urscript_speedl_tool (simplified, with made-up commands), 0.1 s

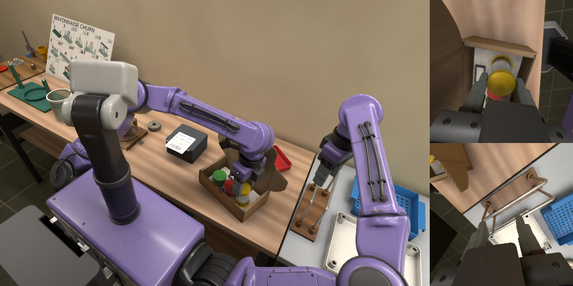R 335 517 439, 0 100 0, 81 0 58, 49. L 129 632 477, -1 100 0, -74 0 -67, 47. Base. Camera 721, 4 69 73, 100 -6 0

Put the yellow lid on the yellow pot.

right: speedl(in_tool([0.000, 0.000, 0.000, 0.00, 0.00, 0.00]), a=5)
right: rq_move(122)
left: speedl(in_tool([0.003, -0.002, 0.002, 0.00, 0.00, 0.00]), a=5)
left: rq_move(135)
set_base([0.000, 0.000, 0.00])
